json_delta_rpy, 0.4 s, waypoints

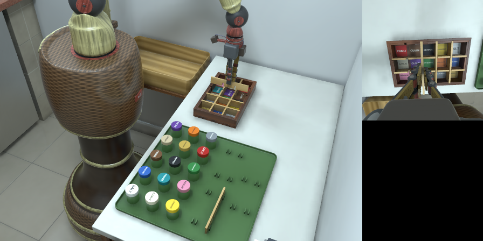R 521 208 842, 0 -1 -100, -6 -100 1, 5. Camera 763 -1010 1702, -26 70 -66, 94 35 0

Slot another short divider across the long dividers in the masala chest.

{"arm": {"position": {"x": 0.9, "y": 2.7, "z": -9.8}, "rotation": {"roll": 0.5, "pitch": -0.2, "yaw": 0.0}, "grip": 0.00}}
